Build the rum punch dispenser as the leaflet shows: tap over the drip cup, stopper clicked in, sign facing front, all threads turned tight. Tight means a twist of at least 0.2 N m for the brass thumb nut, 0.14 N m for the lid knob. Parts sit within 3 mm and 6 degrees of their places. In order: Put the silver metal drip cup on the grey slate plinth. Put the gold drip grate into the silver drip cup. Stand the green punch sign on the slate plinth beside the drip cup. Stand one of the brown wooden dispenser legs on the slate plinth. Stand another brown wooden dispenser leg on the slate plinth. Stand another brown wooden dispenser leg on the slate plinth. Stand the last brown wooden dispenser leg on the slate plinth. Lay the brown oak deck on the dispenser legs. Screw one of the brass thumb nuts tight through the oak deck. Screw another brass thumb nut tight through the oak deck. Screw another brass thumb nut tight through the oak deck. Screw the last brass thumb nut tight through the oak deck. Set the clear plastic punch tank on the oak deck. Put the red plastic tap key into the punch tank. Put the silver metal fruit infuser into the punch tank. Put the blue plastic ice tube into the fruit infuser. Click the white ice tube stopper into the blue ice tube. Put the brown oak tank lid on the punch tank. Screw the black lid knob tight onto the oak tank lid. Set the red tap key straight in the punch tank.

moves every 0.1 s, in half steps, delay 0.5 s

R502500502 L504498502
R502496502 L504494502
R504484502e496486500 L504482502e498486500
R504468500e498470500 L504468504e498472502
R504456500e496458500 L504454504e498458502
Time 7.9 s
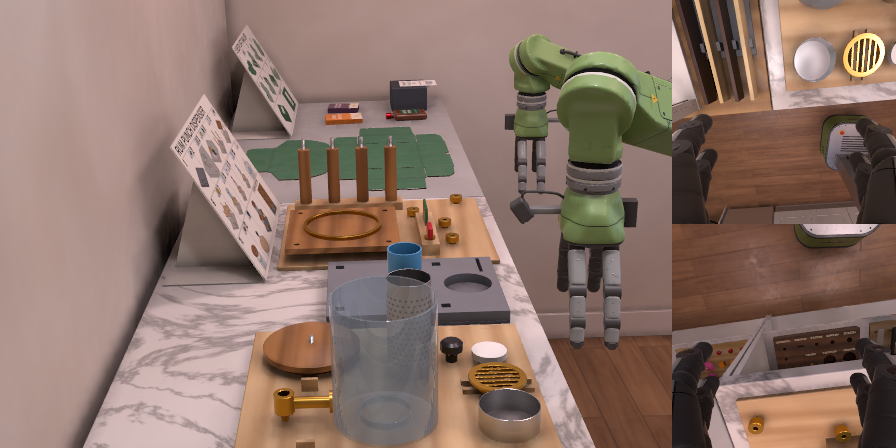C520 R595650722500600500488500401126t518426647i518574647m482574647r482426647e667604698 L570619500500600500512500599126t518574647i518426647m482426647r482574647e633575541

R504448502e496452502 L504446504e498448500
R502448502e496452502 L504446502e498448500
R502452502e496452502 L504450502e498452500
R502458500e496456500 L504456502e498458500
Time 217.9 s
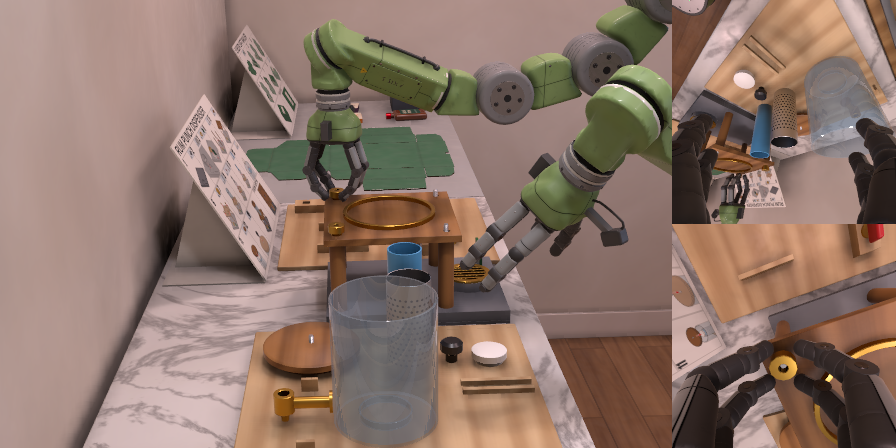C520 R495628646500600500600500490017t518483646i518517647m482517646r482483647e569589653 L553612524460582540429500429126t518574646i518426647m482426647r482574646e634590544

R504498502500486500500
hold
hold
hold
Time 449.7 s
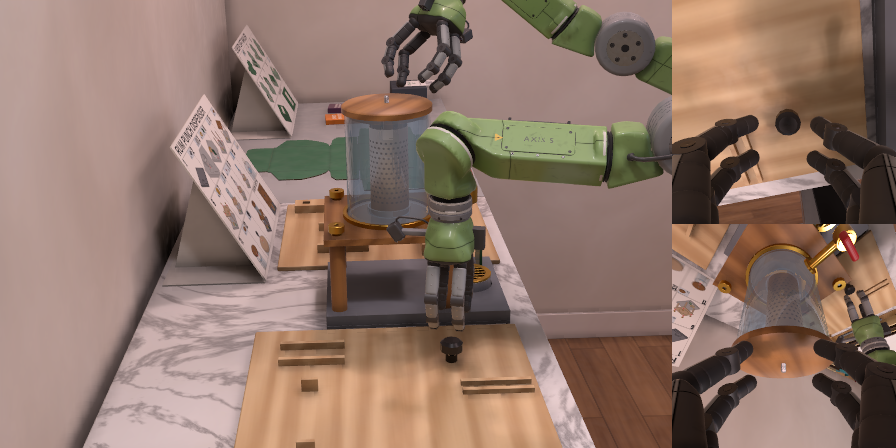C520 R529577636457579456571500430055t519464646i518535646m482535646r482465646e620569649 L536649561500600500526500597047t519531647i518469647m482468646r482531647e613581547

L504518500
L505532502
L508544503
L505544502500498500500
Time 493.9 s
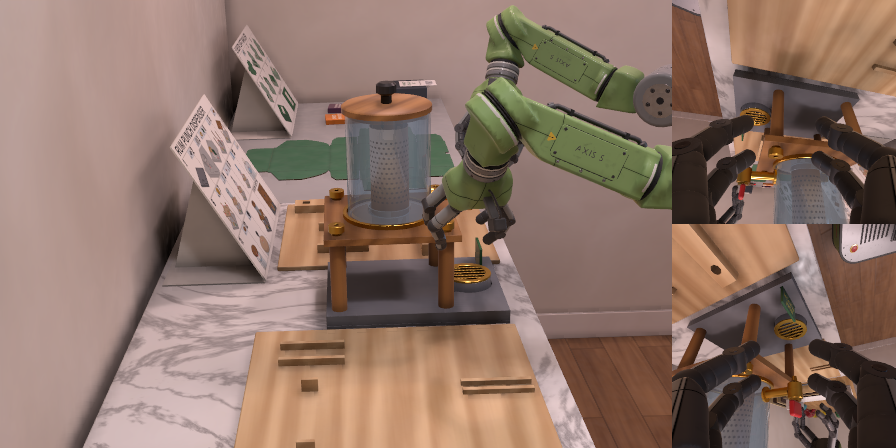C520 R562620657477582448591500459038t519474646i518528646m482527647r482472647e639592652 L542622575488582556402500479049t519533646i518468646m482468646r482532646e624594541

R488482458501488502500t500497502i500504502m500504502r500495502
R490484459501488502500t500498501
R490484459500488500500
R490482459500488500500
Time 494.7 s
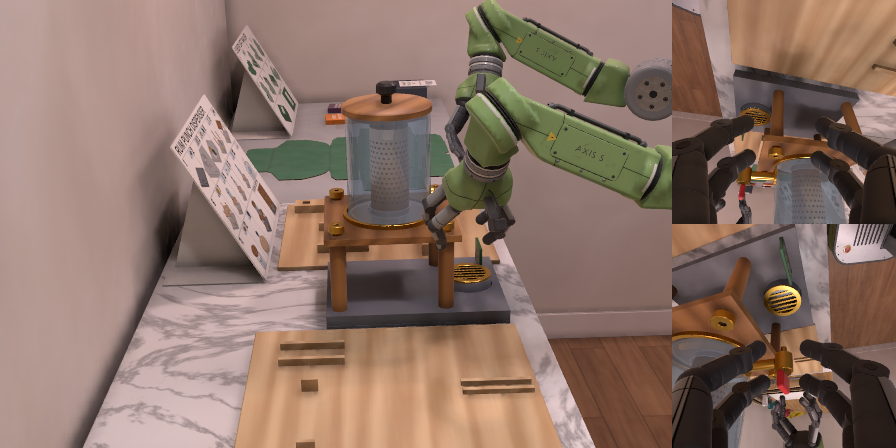C520 R556614640486583446597501476032t519476647i518524647m482523647r482477647e633587649 L542622575488582556402500479055t519536647i518465647m482465647r482535647e624594541

R491482461500486500500
R493482464502488499500
R496486474502490499500
R498490484500494500500
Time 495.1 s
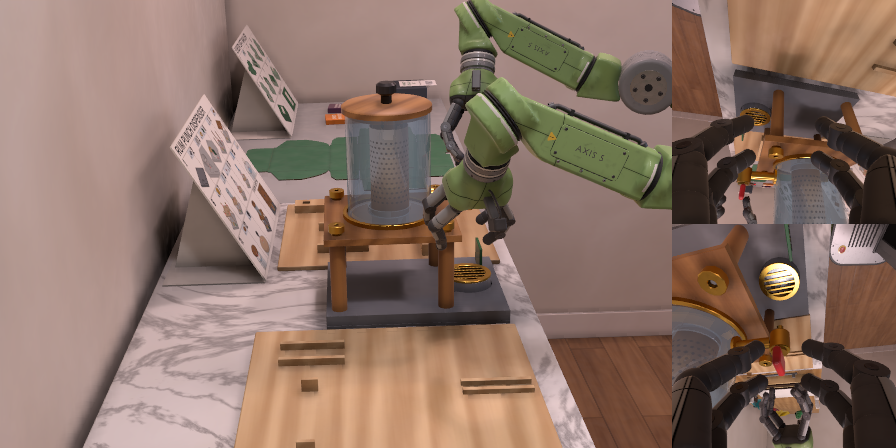C520 R554610631492584446599501486033t519475647i518524647m482524647r482476647e629584647 L542622575488582556402500479055t519536647i518465647m482465647r482535647e624594541

hold
hold
hold
hold
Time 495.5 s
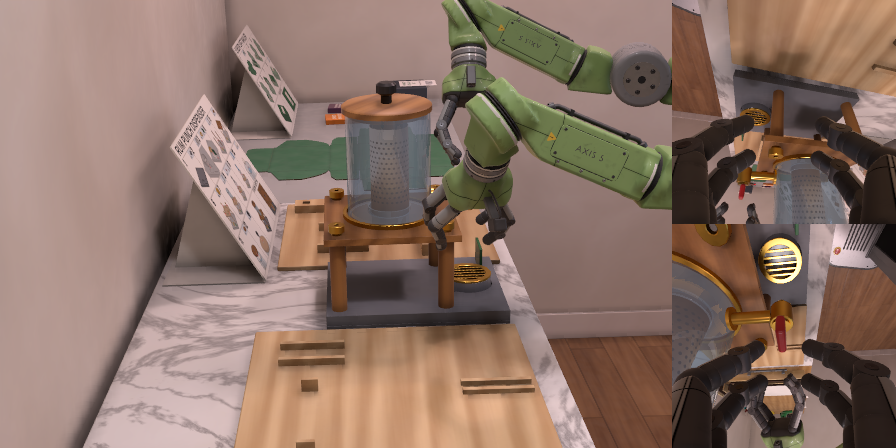C520 R551607623498584446600500496033t519475647i518524647m482524647r482476647e624580645 L542622575488582556402500479055t519536647i518465647m482465647r482535647e624594541

hold
hold
R503498501
hold
hold
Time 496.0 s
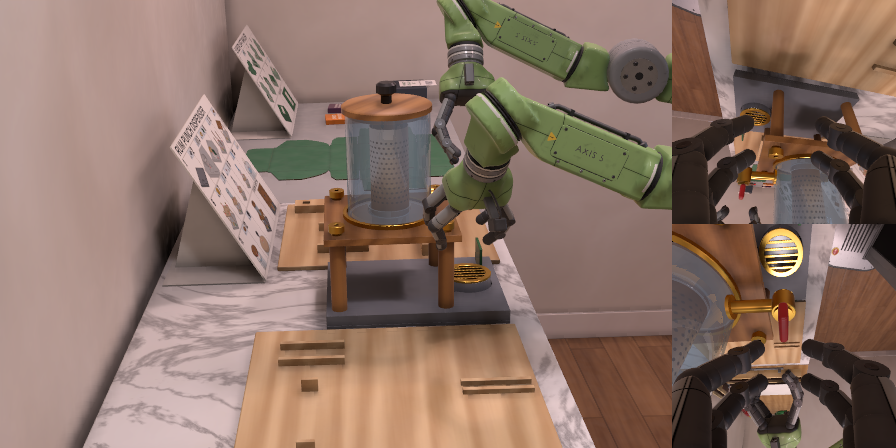C520 R551606622499584446600500498033t519475647i518524647m482524647r482476647e624579644 L542622575488582556402500479055t519536647i518465647m482465647r482535647e624594541

hold
R503508501 Le502490499
R504516499
R504524499
R504530500500498500500
R503526501
R503516501
hold
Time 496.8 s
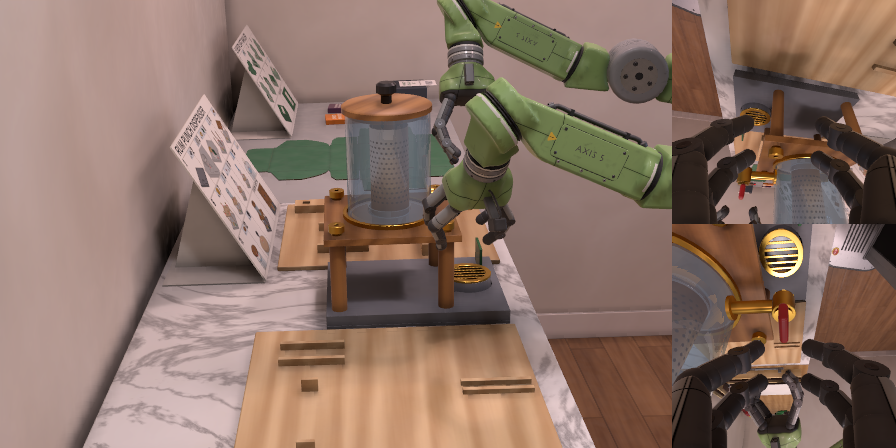C520 R551607622499584446600500498033t519475647i518524647m482524647r482476647e624581644 L542622575488582556402500479055t519536647i518465647m482465647r482535647e624593541

hold
hold
R502500499t500505500i500495500m500495500r500505500
hold
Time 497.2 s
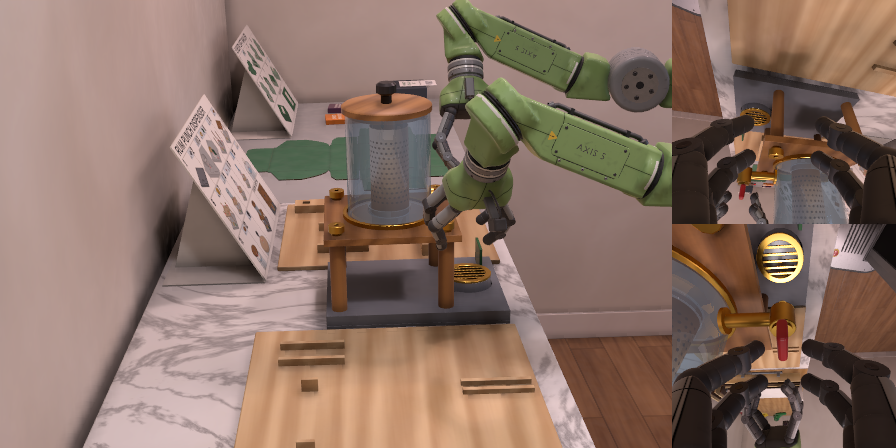C520 R551613622499584446600500498033t519475647i518524647m482524647r482476647e624584644 L542622575488582556402500479055t519536647i518465647m482465647r482535647e624593541

Rt500505500i500495500m500495500r500506500
Rt500505500i500495500m500495500r500506500
Rt500505500i500495500m500495500r500506500
Rt500505500i500495500m500495500r500506500
Rt500505500i500495500m500494500r500506500
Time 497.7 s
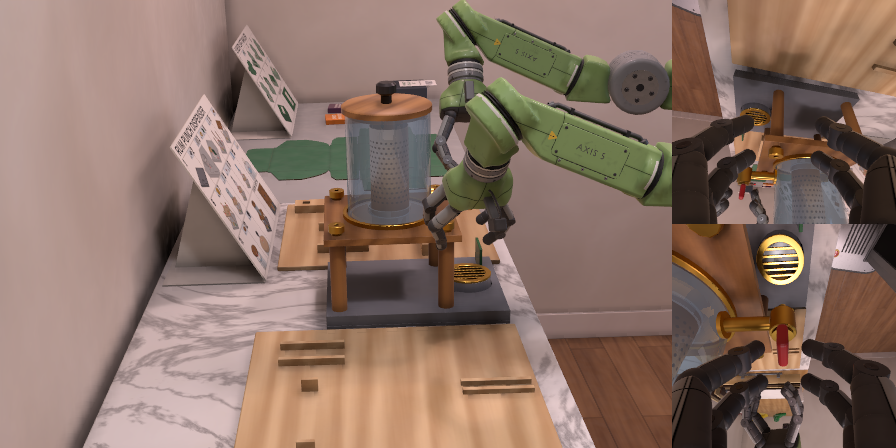C520 R551614622499584446600500498029t519478647i518522647m482522647r482478647e624584644 L542622575488582556402500479055t519536647i518465647m482465647r482535647e624593541

Rt500505500i500495500m500494500r500506500
Rt500505500i500495500m500494500r500506500
Rt500505500i500494500m500494500r500506500
Rt500500499i500499500m500494500r500505500
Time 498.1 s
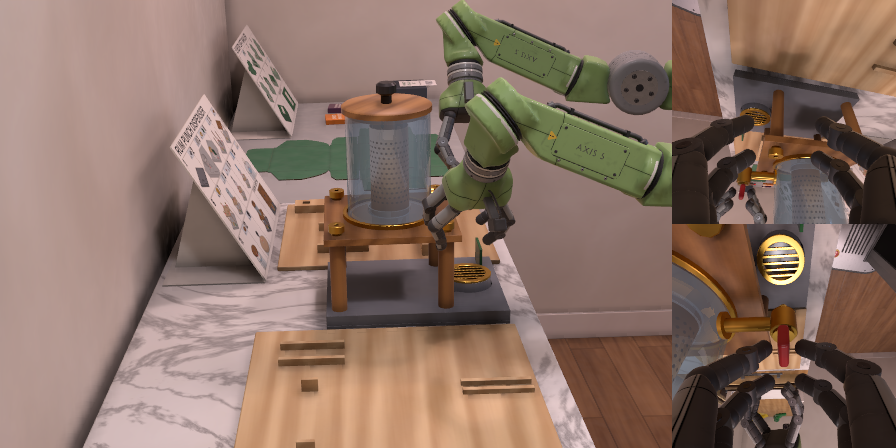C520 R551614622499584446600500498017t519484647i518517647m482516647r482485647e624584644 L542622575488582556402500479055t519536647i518465647m482465647r482535647e624593541

Rt500503499i500496498m500497499r500503499
Rt500507497i500491495m500493496r500507496
Rt500511496i500486494m500489494r500512494
Rt500511495i500485493m500488493r500512493
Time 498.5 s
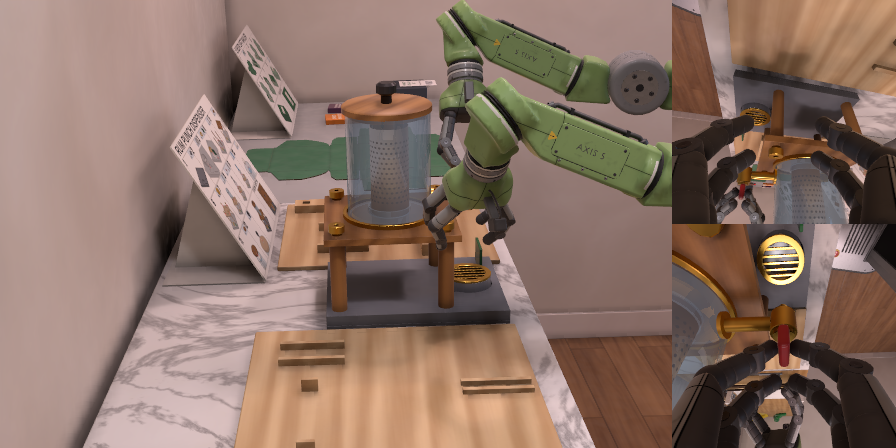C520 R551613622499584446600500498007t519489647i518512647m482510647r482491647e624584644 L542622575488582556402500479055t519536647i518465647m482465647r482535647e624593541

Ri500485494m500488494r500512494
R501498502
hold
R500498500
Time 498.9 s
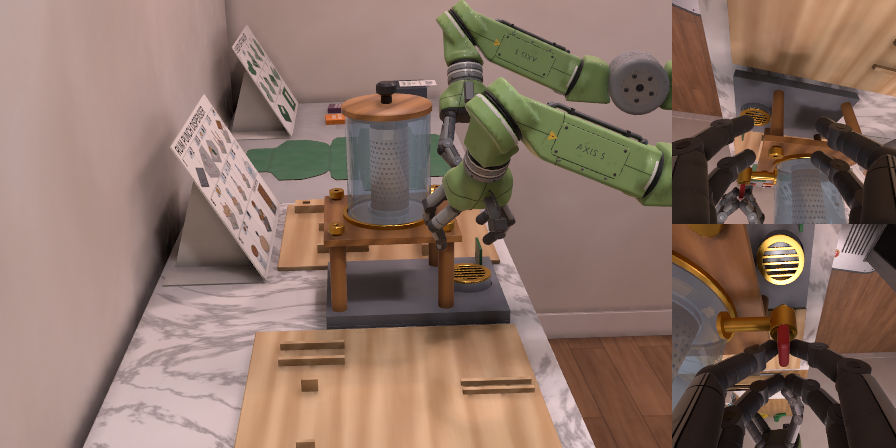C520 R551614622499584446600500498005t519490647i518511647m482506646r482495646e624584644 L542622575488582556402500479055t519536647i518464647m482465647r482535647e624593541

hold
hold
hold
R501498502
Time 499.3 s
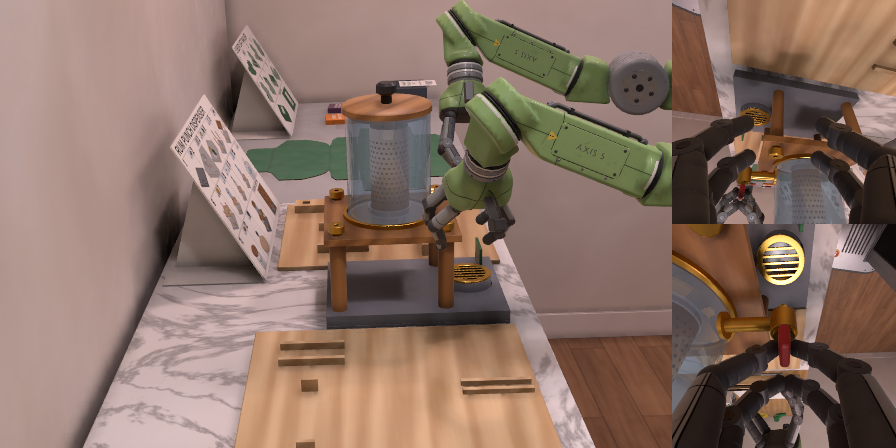C520 R551614622499584446600500498005t519490646i518511647m482506646r482495646e624584644 L542622575488582556402500479055t519536647i518465647m482465647r482535647e624593541

R498498501
hold
hold
hold
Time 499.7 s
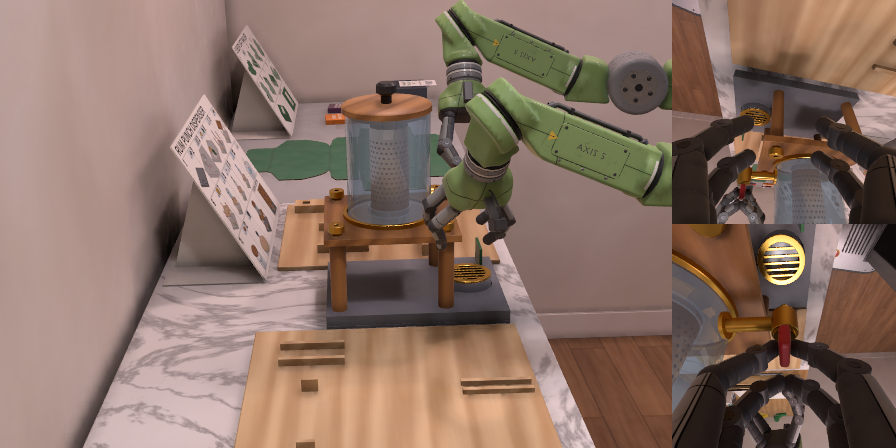C520 R551614622499584446600500498005t519491646i518511647m482506646r482495646e624584644 L542622575488582556402500479055t519536647i518464647m482465647r482535647e624593541

hold
R498498501
hold
hold
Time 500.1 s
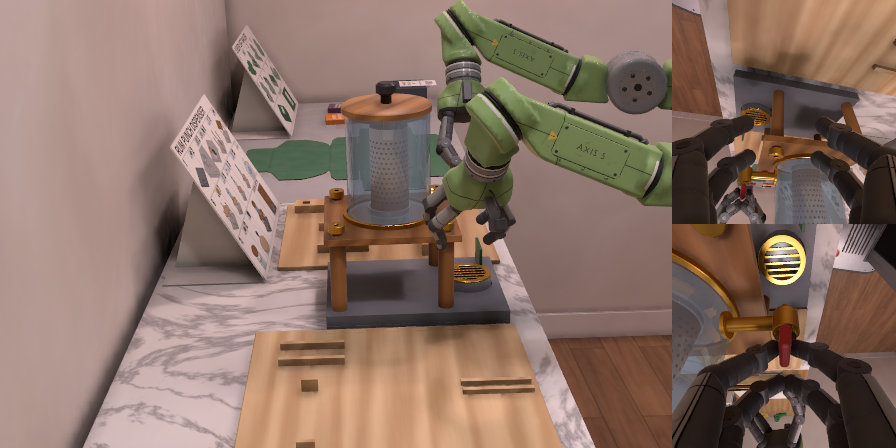C520 R550613622499584446600500498005t519491646i518512647m482506646r482495646e623584645 L542622575488582556402500479055t519536647i518464647m482465647r482535647e624593541

hold
hold
hold
R502500499499498503500
R502500499499496503500
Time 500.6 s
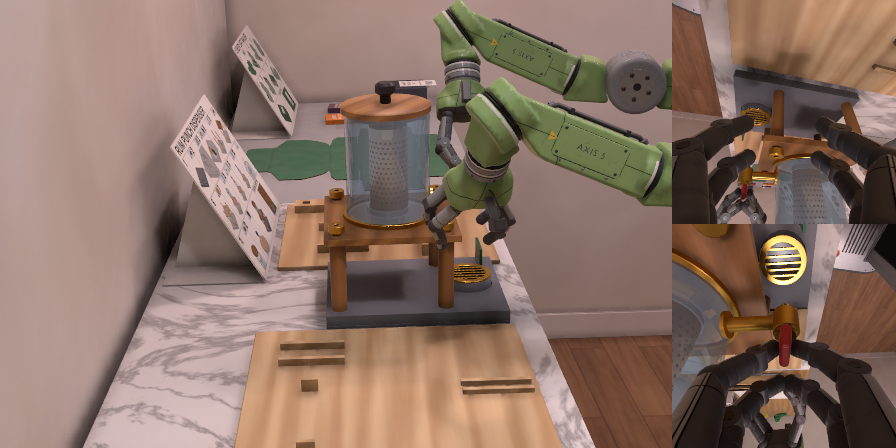C520 R550613622499584446600499498005t519491646i518512647m482506646r482495646e623584645 L542622575488582556402500479055t519536647i518465647m482465647r482535647e624593541

R503498501500496500500
R502498499500494500500
R502500499500494500500
R504498499500494500500
R504498499
R502498499500496500500
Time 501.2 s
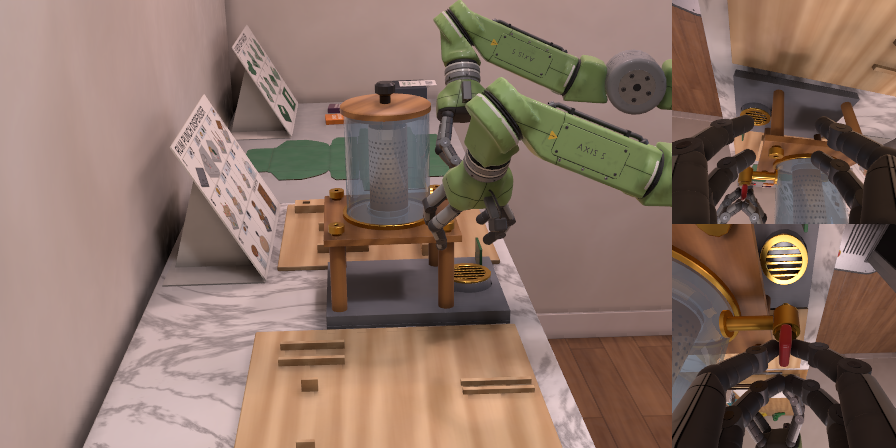C520 R550613622500584446600500500005t519491646i518512647m482506646r482495646e623584645 L542622575488582556402500479055t519536647i518465647m482465647r482535647e624593541

hold
R504500500501498502500e500490500 Le498502501
hold
R502498499
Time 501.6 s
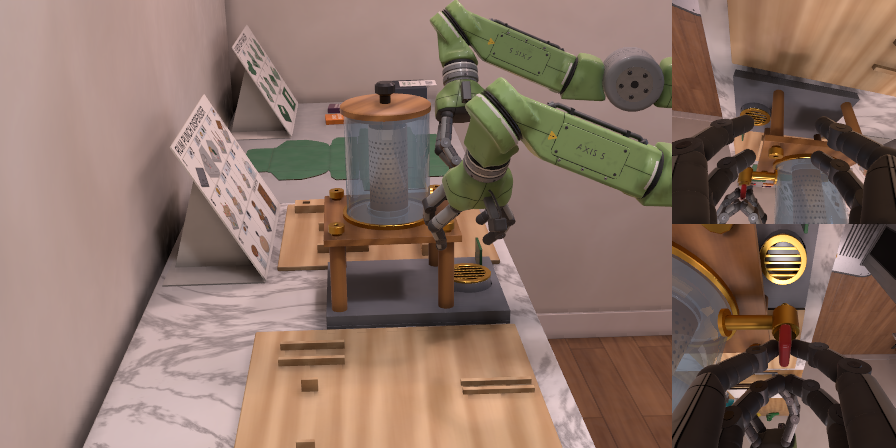C520 R550613622502584445600500504005t519491646i518512647m482506646r482495646e622583645 L542622575488582556402500479055t519536647i518465647m482465647r482535647e624593541

hold
R502498499
Rt500507497i500488495m500491496r500509496
Rt500502499i500496499m500497499r500503499
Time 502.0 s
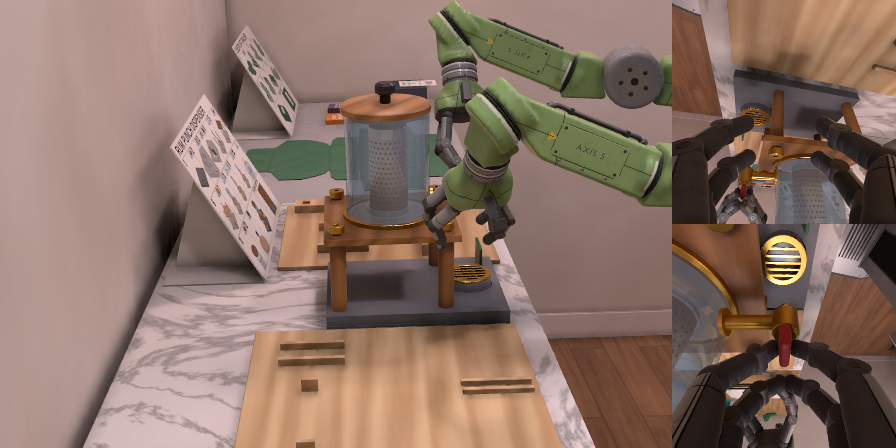C520 R550614622503584446600500506005t519491646i518512647m482506646r482495646e622581645 L542622575488582556402500479055t519536647i518465647m482465647r482535647e624593541

R502500499t500499500i500501500m500501500r500499500
Rt500499500m500501500r500499500
R502498499t500498500i500502500m500502500r500498500
Rt500498500i500502500m500502500r500498500
